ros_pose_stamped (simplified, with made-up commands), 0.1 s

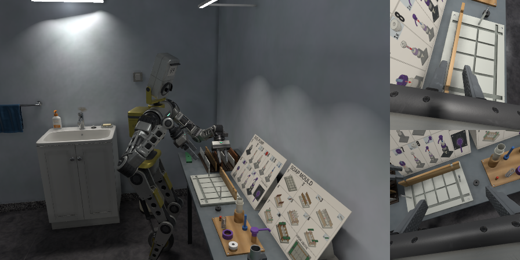R 342 -365 1079, 62 14 -77, 23 -97 0, 110. L 470 -104 936, 24 -65 -72, -94 -34 0, 30. Base. Camera 572 -1724 1620, -16 94 -29, 99 17 0
right_pose: {position: {x: 0.3420, y: -0.3652, z: 1.0791}, orientation: {x: -0.934, y: -0.107, z: -0.338, w: 0.038}}
right_gripper: {position: 0.1100}
left_pose: {position: {x: 0.4700, y: -0.1042, z: 0.9360}, orientation: {x: 0.759, y: -0.535, z: 0.305, w: 0.212}}
left_gripper: {position: 0.0305}
base: {forward: 0.0000, left: 0.0000, turn_left: 0.000}

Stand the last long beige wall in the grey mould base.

right_pose: {position: {x: 0.3420, y: -0.3650, z: 1.0791}, orientation: {x: -0.934, y: -0.107, z: -0.338, w: 0.037}}
left_pose: {position: {x: 0.4512, y: -0.0532, z: 0.9345}, orientation: {x: 0.761, y: -0.536, z: 0.300, w: 0.209}}
